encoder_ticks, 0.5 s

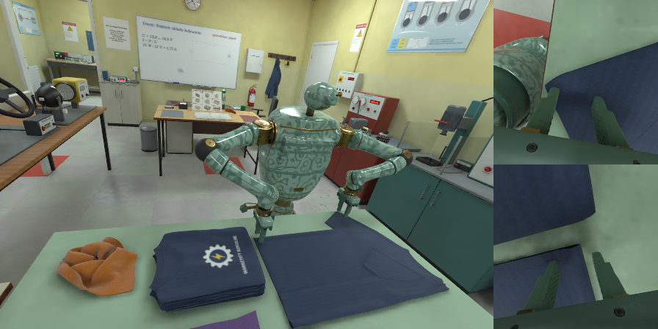R joints 92 64 -114 123 -133 79 133, 374 -288 807, 0 0 -100, -100 2 0, 43. L joints 88 57 -119 142 -150 86 156, 275 219 809, 0 0 -100, 100 -1 0, 43. Torso joints 291. Base. Camera 1032 -621 1459, -86 30 -41, 28 95 13
3097,2779,747,3452,533,2941,3564,43,3052,2697,691,3665,336,3030,3827,43,291,0,0,2048

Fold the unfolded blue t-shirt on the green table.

3066,2767,747,3430,520,2915,3577,43,3017,2688,682,3649,300,3016,3843,43,291,0,0,2048
